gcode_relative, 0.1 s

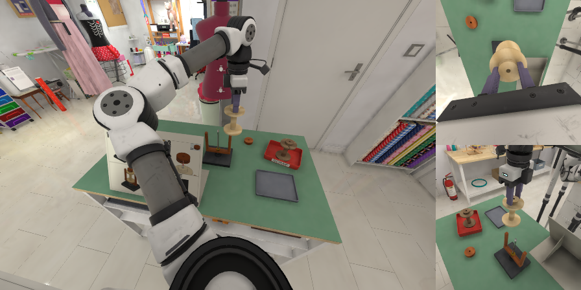R 753 49 337, 0 -1 -100, -97 -24 0, 38. Camera 251 16 612, 71 14 -69, 19 -98 0

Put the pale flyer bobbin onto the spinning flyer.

G91 G1 X6.8 Y16.1 Z4.5 A0.1 B0.1 C1.9 S0.0
